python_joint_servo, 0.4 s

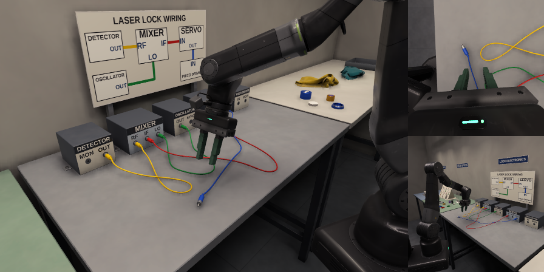R joints -49 26 88 21 60 -80, 359 363 92, -16 29 -94, 87 50 1, 34. Torso joints 382. Base. Camera -213 598 462, 83 -33 -44, -37 -93 0
arm.servo_j([-0.860, 0.460, 1.540, 0.372, 1.048, -1.403])
arm.gripper.move(0.034)
torso.move(0.382)
base.move(0.000, 0.000, 0.000)

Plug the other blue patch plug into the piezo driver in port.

arm.servo_j([-0.989, 0.515, 1.509, 0.384, 1.113, -1.636])
